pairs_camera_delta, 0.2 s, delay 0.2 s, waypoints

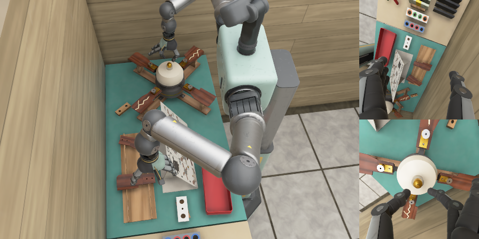R -61 -341 1770, -4 54 84, -93 -32 16, 36, tips 0 -28 145, 23 103 129, 0 26 146, -23 103 129. L -95 199 1149, 1 56 83, -93 32 -21, 126, tips 0 76 145, 23 -74 147, 0 -74 147, -23 -74 147. Base. Camera 1565, 0 -56 -83

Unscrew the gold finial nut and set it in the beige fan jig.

R: position x=+2 y=+8 z=+17 rotation rx=+0.0 ry=+3.7 rz=+5.4 grip=+1 thumb thumb_x=+0 thumb_y=-1 thumb_z=-1 index index_x=+0 index_y=+0 index_z=+0 middle middle_x=+0 middle_y=+0 middle_z=+0 ring ring_x=+0 ring_y=+0 ring_z=+0 | L: position x=+1 y=-1 z=+0 rotation rx=+0.0 ry=+0.2 rz=+0.2 | base forward=+0 left=+0 turn_left=+0.0
